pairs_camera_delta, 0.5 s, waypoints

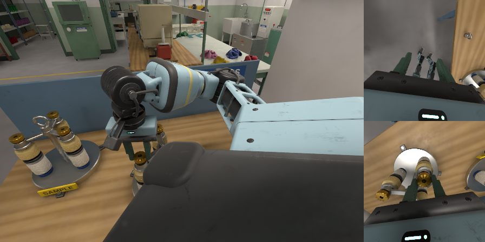R -117 95 453, 0 79 62, -100 4 -5, 35. L -387 324 11, 0 79 61, 11 -61 79, 64. Base. Head -66 38. Camera 578, 0 -79 -61

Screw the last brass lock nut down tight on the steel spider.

R: position x=-3 y=+3 z=-1 rotation rx=-0.2 ry=+46.6 rz=+36.8 grip=-35 | L: position x=-1 y=+1 z=+0 | base forward=+0 left=+0 turn_left=+0.0
